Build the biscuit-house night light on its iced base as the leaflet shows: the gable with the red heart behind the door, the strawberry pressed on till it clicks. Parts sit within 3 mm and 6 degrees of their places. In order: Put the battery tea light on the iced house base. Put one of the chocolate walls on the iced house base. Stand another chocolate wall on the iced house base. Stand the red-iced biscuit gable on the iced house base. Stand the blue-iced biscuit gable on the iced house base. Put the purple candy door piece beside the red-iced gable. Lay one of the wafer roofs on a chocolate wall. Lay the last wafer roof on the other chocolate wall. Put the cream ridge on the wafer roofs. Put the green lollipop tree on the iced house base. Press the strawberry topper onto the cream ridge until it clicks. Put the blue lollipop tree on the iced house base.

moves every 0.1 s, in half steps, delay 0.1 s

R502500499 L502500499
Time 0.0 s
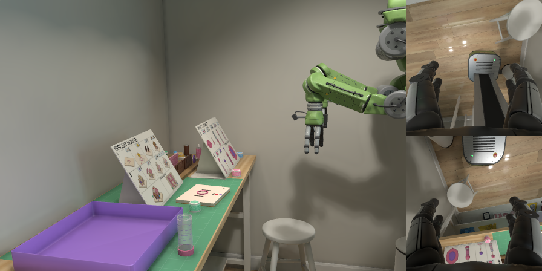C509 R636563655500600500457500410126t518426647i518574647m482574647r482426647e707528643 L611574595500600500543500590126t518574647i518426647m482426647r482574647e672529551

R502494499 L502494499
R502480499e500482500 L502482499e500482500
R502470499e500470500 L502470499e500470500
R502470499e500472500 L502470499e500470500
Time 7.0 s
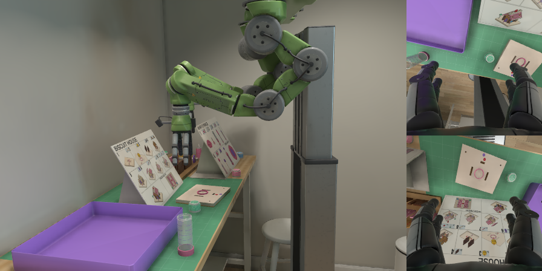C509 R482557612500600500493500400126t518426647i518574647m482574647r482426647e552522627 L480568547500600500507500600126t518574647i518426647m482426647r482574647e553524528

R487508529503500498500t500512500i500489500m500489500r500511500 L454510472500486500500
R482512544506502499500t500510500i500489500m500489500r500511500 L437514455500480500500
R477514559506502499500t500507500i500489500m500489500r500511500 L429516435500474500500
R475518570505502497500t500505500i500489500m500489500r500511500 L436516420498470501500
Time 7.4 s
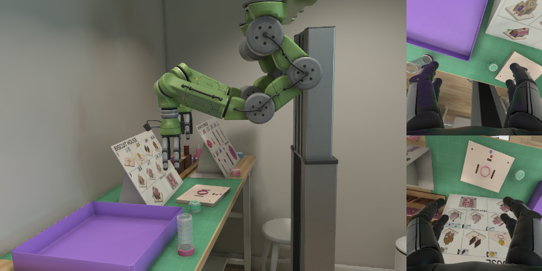C509 R479560619501600503492503400105t518440647i518560647m482560647r482440647e550523627 L470571539501600500495500600126t518574647i518426647m482426647r482574647e545526530

R475520577t500505500i500489500m500489500r500511500 L457510404499466503500
R477518577504502500500t500506500i500489500m500489500r500511500 L481506394499464503500
R481514580506502501500t500507500i500489500m500489500r500511500 L505502391499464503500
R482514582t500508500i500489500m500489500r500511500 L520498391498464501500
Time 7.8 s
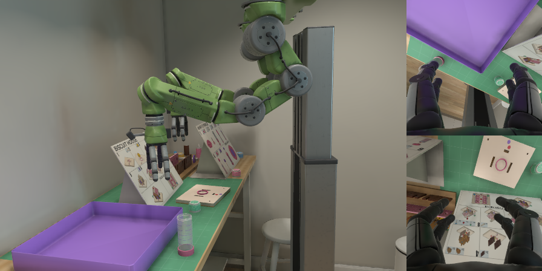C509 R473564635503600505491505401084t518447647i518547647m482547647r482453647e545524628 L461573518500600501471499596126t518574647i518426647m482426647r482574647e536527528

R482514582503504501500t500509500i500489500m500489500r500511500 L530498392497462499500
R482514582t500509500i500495500m500495500r500505500 L535500394497462499500
R481516583501504502500t500509500i500495500m500495500r500505500 L542500397498464501500
R479516581t500509500i500496500m500496500r500504500 L549500401498464501500
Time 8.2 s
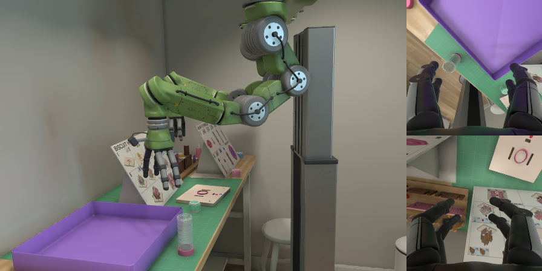C509 R469567653504600505489506401063t518458647i518536647m482536647r482464647e539526632 L467573495500600501446499584126t518574647i518426647m482426647r482574647e536527524

R478516579501504502500t500502499i500494499m500494499r500506499 L558500403497464499500
R478518579501504502500t500513497i500478494m500478494r500522494e467498527 L564500406497464499500
R475522577500504504500t500504500i500499500m500499500r500501500 L570498412499464498500
R471528574501504506500t500510499i500491498m500491498r500509498 L575498416499462498500
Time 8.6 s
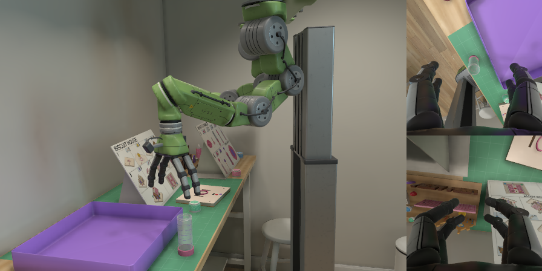C509 R464571670504600505486505401038t518469645i518523644m482523644r482477644e532526638 L479573475499600501426499567126t518574647i518426647m482426647r482574647e538528521

R463534565500506507500t500498501i500510502m500510502r500490502 L581500422497462499500
R455540556500508507500 L586500430497464499500
R447546544500508507500 L595500441499464498500
R446550534500508507500 L602498456499462498500
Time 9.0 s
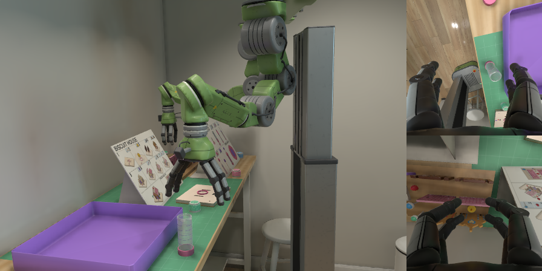C509 R455579684500600503482503402045t518469646i518530646m482530646r482470646e523528645 L496573459499600501411499545126t518574647i518426647m482426647r482574647e541528519

R443552526500508507500 L609500475499462498500
R445552522498508508500 L611500490499464498500
R456548516498506508500 L605500503499468498500
R467542511499506506500 L593498513501472497500
